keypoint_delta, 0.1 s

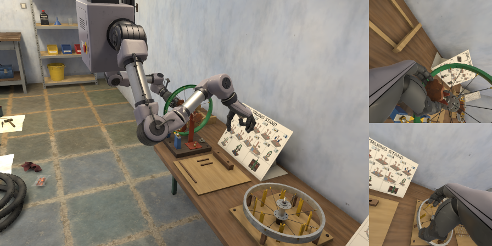R 258 509 1059, 0 100 0, 100 0 9, 64, tips 14 7 124, 24 86 125, 5 87 126, -11 40 66, -27 38 60. L 11 648 1661, 44 1 -90, -65 -69 -32, 51, tips 15 -13 124, 23 -80 125, 5 -79 125, -12 -43 56, -28 -41 51. Base. Camera 871, 3 42 90, 100 -6 0

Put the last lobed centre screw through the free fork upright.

R500500500496499499505499500t500500500i500500500m500500500r500501500l500500500 L500500499502524500499477499t504465491i498520496m500517496r500500500l500500500 B500500500
